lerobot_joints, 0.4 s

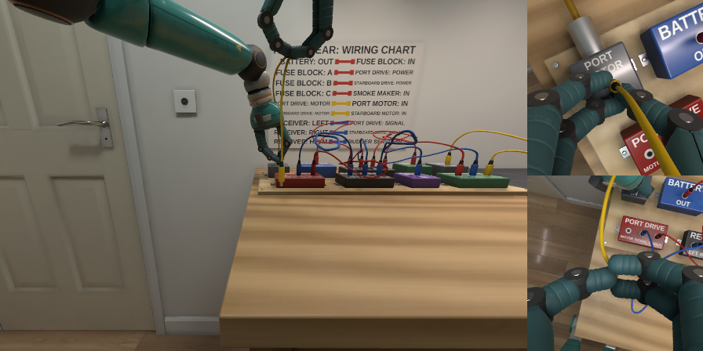R joints 148 59 -90 103 105 -77 150, 520 -44 252, 40 14 -91, 27 -96 -3, 0, tips 0 -8 129, 12 3 130, -12 3 130. L joints 121 30 -87 51 -75 64 -71, 687 -40 67, 25 -30 -92, -47 -87 15, 0, tips 0 8 145, 12 -10 146, -12 3 143. Torso joints 395. Base. Head 0 13. Camera 189 0 124, 98 0 -22, 0 -100 0
{"right_j1.pos": 147.6, "right_j2.pos": 59.5, "right_j3.pos": -89.7, "right_j4.pos": 102.9, "right_j5.pos": 104.5, "right_j6.pos": -76.6, "right_j7.pos": 149.8, "right_grip.pos": 0, "right_thumb_x.pos": 0.0, "right_thumb_y.pos": -7.5, "right_thumb_z.pos": 129.3, "right_index_x.pos": 11.5, "right_index_y.pos": 2.9, "right_index_z.pos": 129.9, "right_middle_x.pos": -11.5, "right_middle_y.pos": 3.2, "right_middle_z.pos": 130.4, "left_j1.pos": 121.3, "left_j2.pos": 30.0, "left_j3.pos": -86.8, "left_j4.pos": 51.0, "left_j5.pos": -74.9, "left_j6.pos": 64.3, "left_j7.pos": -71.2, "left_grip.pos": 0, "left_thumb_x.pos": 0.0, "left_thumb_y.pos": 7.9, "left_thumb_z.pos": 144.7, "left_index_x.pos": 11.5, "left_index_y.pos": -10.1, "left_index_z.pos": 146.2, "left_middle_x.pos": -11.5, "left_middle_y.pos": 2.8, "left_middle_z.pos": 142.7, "t1.pos": 394.9, "forward.pos": 0.0, "left.pos": 0.0, "turn_left.pos": 0.0, "pan.pos": 0.0, "tilt.pos": 12.5}

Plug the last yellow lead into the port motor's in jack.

{"right_j1.pos": 147.5, "right_j2.pos": 59.4, "right_j3.pos": -89.7, "right_j4.pos": 102.8, "right_j5.pos": 104.6, "right_j6.pos": -76.6, "right_j7.pos": 149.6, "right_grip.pos": 0, "right_thumb_x.pos": 0.0, "right_thumb_y.pos": -3.5, "right_thumb_z.pos": 126.7, "right_index_x.pos": 11.5, "right_index_y.pos": 0.6, "right_index_z.pos": 128.7, "right_middle_x.pos": -11.5, "right_middle_y.pos": -0.6, "right_middle_z.pos": 128.9, "left_j1.pos": 121.1, "left_j2.pos": 29.4, "left_j3.pos": -86.9, "left_j4.pos": 50.1, "left_j5.pos": -74.7, "left_j6.pos": 64.7, "left_j7.pos": -71.7, "left_grip.pos": 0, "left_thumb_x.pos": 0.0, "left_thumb_y.pos": -13.7, "left_thumb_z.pos": 132.9, "left_index_x.pos": 11.5, "left_index_y.pos": 14.8, "left_index_z.pos": 133.4, "left_middle_x.pos": -11.5, "left_middle_y.pos": 12.4, "left_middle_z.pos": 137.1, "t1.pos": 394.5, "forward.pos": 0.0, "left.pos": -0.1, "turn_left.pos": 0.0, "pan.pos": 0.0, "tilt.pos": 12.5}
